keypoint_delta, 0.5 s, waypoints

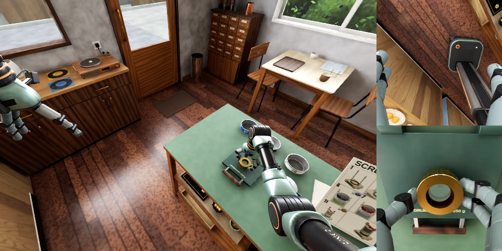R 299 738 435, 0 100 0, 70 0 -71, 49, tips 0 -33 145, 12 33 146, -12 32 146. L -367 311 273, 0 100 0, 100 0 2, 126, tips 0 75 145, 12 -74 147, -12 -74 147. Base. Camera 782, 0 72 69, 100 0 0

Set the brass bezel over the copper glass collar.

R500501502536500528467500474t500495500i500505500m500505500 L500500501501500500501500500 B500500500
